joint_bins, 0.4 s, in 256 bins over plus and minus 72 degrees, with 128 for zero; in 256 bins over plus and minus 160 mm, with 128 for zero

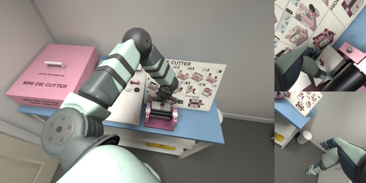R joints 139 105 58 119 71 1 -94, 389 -412 240, 2 -1 -100, 94 34 1, 81, tips 13 -10 103, 18 89 104, 4 90 105, -10 90 102. L joints 105 18 31 98 42 7 20, 474 198 59, -30 -17 -94, -78 -53 34, 69, tips 13 3 105, 17 -79 105, 3 -79 105, -11 -80 102. Torso joints 841. Base. Head 43 55. Camera 106 48 743, 41 39 -82, 69 -73 0

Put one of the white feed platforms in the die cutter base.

128 128 128 128 128 128 128 255 128 128 128 128 128 128 128 128 128 128 128 128 130 129 128 129 129 127 128 235 128 128 128 128 128 128 128 128 128 128 128 128 128 128 128 128 128 128
